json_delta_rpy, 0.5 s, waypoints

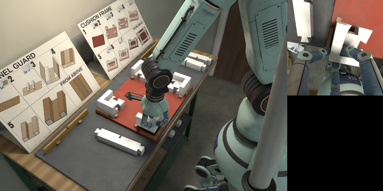R 272 158 98, 7 -7 -100, -26 -96 5, 22, tips 0 -19 147, 17 9 146, -16 10 146. Base. Camera -5 645 782, 39 -60 -70, -85 -53 -1

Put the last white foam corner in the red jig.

{"arm": {"position": {"x": -3.0, "y": 2.6, "z": -11.5}, "rotation": {"roll": 0.9, "pitch": -0.9, "yaw": -0.9}, "grip": 0.05, "thumb": {"thumb_x": 0.0, "thumb_y": 6.6, "thumb_z": -2.8}, "index": {"index_x": -8.7, "index_y": -5.4, "index_z": -4.4}, "middle": {"middle_x": 7.0, "middle_y": -4.0, "middle_z": -3.0}}, "base": {"forward": 0.0, "left": 0.1, "turn_left": 0.0}}
